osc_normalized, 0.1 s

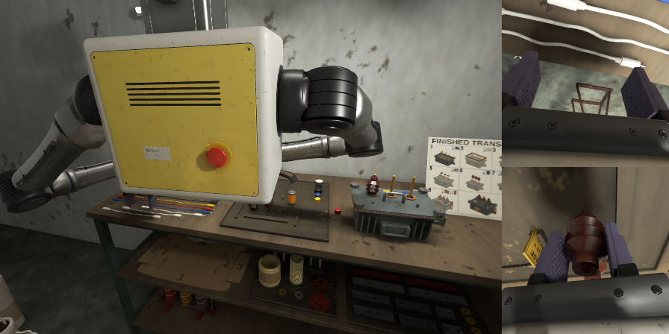R 415 -63 78, 0 0 -100, -100 4 0, 42. L 311 441 61, 0 0 -100, 0 -100 0, 94. Base. Camera -451 -207 573, 90 22 -38, 22 -97 -4

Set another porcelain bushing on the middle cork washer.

[0.003, -0.047, 0.120, 0.000, 0.000, 0.000, 0.31, 0.000, 0.000, 0.000, 0.000, 0.000, 0.000, -1.00, 0.000, 0.000, 0.000]
